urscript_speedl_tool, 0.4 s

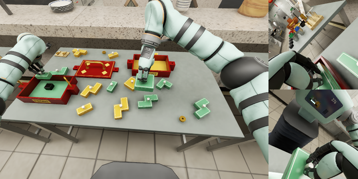R 39 303 286, 0 100 -1, -46 -1 -89, 7, tips 13 29 104, 20 49 105, 6 49 105. L -530 421 440, 0 100 0, 100 0 -2, 7, tips 13 -29 104, 21 -48 105, 6 -49 105. Base. Camera 522, -1 80 60, 100 1 0

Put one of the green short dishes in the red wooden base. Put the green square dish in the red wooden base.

speedl(in_tool([0.000, 0.000, 0.000, 0.00, 0.00, 0.00]), a=5) # right
rq_move(255) # right
set_thumb([0.000, 0.000, 0.000]) # right
set_index([0.000, 0.000, 0.000]) # right
set_middle([0.000, 0.000, 0.000]) # right
speedl(in_tool([-0.009, 0.004, 0.008, 0.00, -0.04, 0.00]), a=5) # left
rq_move(255) # left
set_thumb([0.000, 0.000, 0.000]) # left
set_index([0.000, 0.000, 0.000]) # left
set_middle([0.000, 0.000, 0.000]) # left
set_base([0.000, 0.000, 0.000])
